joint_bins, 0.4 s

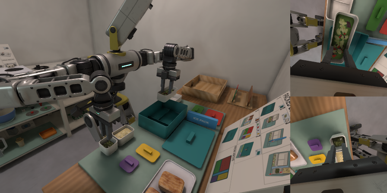R joints 93 85 -87 140 -85 94 -34, 276 -293 95, 0 0 -100, -100 2 0, 20. L joints 99 33 -80 122 -75 99 0, 322 82 163, 0 0 -100, 100 -2 0, 34. Torso joints 385. Base. Camera 607 -533 449, -51 74 -44, 81 58 4

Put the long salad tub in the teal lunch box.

128 129 128 128 128 128 127 47 120 179 132 113 117 140 62 98 128 128 128 128
